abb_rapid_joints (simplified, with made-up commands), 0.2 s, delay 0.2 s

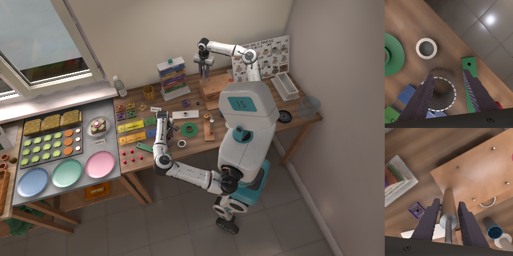R joints -41 134 30 66 -54 87 85, 509 -469 226, 0 0 -100, -99 -11 0, 36. L joints 106 16 -104 80 107 -84 66, 504 58 128, 0 0 -100, -10 100 0, 57. Torso joints 388. Base. Camera -25 606 1391, 29 -46 -84, -89 -46 -5
T_ROB_R: MoveAbsJ [-41.1,133.5,30.3,66.0,-53.7,86.8,84.8], v10, fine, tool0;
T_ROB_R: g_MoveTo 36.0;
T_ROB_L: MoveAbsJ [106.1,16.1,-104.0,79.9,107.0,-84.0,66.4], v10, fine, tool0;
T_ROB_L: g_MoveTo 56.7;
Set_torso [387.5];
Set_base [0.0,0.0,0.0];

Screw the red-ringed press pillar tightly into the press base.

T_ROB_R: MoveAbsJ [-41.1,133.6,30.2,66.0,-53.6,86.8,85.4], v10, fine, tool0;
T_ROB_R: g_MoveTo 40.6;
